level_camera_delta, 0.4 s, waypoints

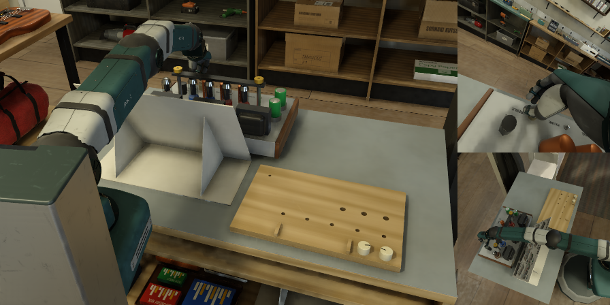R -126 662 1346, -21 97 15, 51 -3 86, 12, tips 15 31 124, 24 59 125, 7 58 125. Base. Camera 767, -2 59 81, 100 3 0

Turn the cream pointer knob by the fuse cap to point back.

R495513505502509508488t500508500i500492500m500492500
